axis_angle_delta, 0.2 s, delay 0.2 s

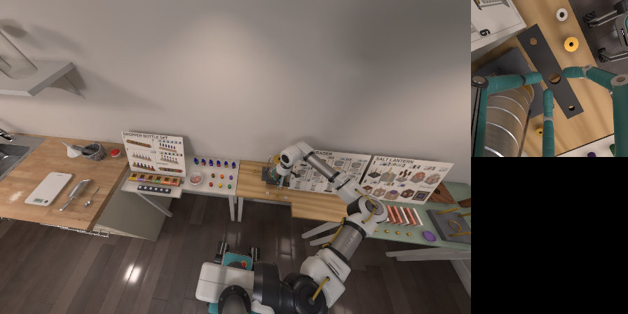R 556 -188 958, 0 0 -100, -53 85 0, 29, tips 0 -19 198, 25 13 200, -15 6 198. Base. Camera 76 3 1877, 56 9 -82, 16 -99 0

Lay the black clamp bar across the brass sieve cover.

position: 1.6 0.9 11.0; rotation: 0.15 0.13 0.98 0.5; gripper: 1.4; thumb: 0.0 0.3 0.0; index: -1.6 -0.8 -0.5; middle: 1.2 0.1 -0.3
base: 0.0 0.0 0.0
